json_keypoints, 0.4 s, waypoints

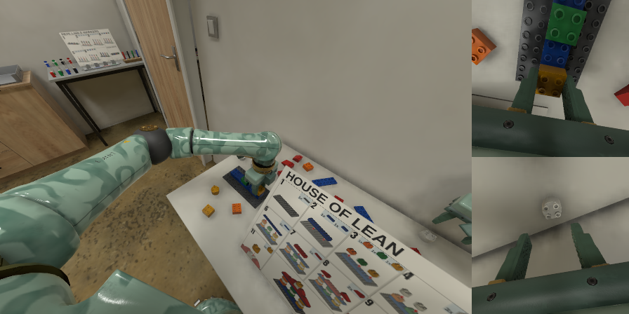R 521 -491 850, 18 -16 -97, 66 75 0, 52. L 507 51 808, 0 0 -100, 87 -49 0, 31. Base. Camera 173 26 1302, 66 23 -71, 32 -95 0
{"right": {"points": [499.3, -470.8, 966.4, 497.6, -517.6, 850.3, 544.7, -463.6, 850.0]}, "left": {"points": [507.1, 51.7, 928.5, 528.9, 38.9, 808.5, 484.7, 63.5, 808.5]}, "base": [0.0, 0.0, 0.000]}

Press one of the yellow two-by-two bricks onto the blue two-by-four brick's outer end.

{"right": {"points": [499.3, -470.8, 966.4, 497.7, -517.6, 850.3, 544.8, -463.6, 849.9]}, "left": {"points": [507.1, 52.7, 921.0, 515.7, 47.3, 801.0, 498.1, 57.1, 801.0]}}
